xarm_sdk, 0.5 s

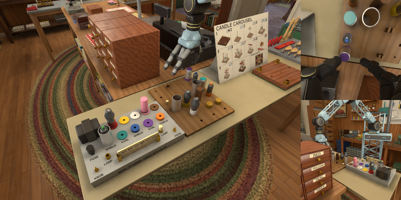R 677 -469 124, 0 0 -100, 34 94 0, 46, tips 0 -36 176, 30 124 157, 0 33 178, -30 125 157. Camera 398 239 560, 44 -59 -68, -82 -58 -3
arm.set_servo_cartesian([676.9, -469.4, 124.0, -179.9, 0.1, 160.3])
arm.set_gripper_position(255)
arm.move_thumb(0.0, -35.7, 176.1)
arm.move_index(30.3, 124.4, 156.9)
arm.move_middle(0.0, 33.3, 178.3)
arm.move_ring(-30.3, 125.0, 156.6)

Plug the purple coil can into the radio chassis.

arm.set_servo_cartesian([674.5, -490.7, 111.8, -179.6, 0.4, 159.9])
arm.set_gripper_position(254)
arm.move_thumb(0.0, -36.3, 176.3)
arm.move_index(30.3, 124.5, 156.8)
arm.move_middle(0.0, 33.4, 178.4)
arm.move_ring(-30.3, 125.4, 156.8)
